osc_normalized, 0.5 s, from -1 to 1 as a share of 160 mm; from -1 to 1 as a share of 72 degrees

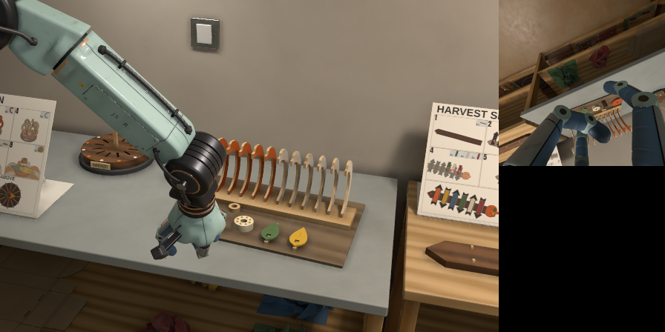R 379 -314 197, 32 25 -91, 46 80 38, 63, tips 0 28 101, 40 23 147, -40 23 147. Base. Camera -316 -888 831, 74 50 -45, 57 -82 3

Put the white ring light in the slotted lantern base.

[0.374, 0.007, -0.601, 0.182, -0.063, -0.181, 0.11, 0.000, 0.000, 0.006, 0.000, 0.000, 0.000, 0.000, 0.000, 0.000, 0.000, 0.000, 0.000]
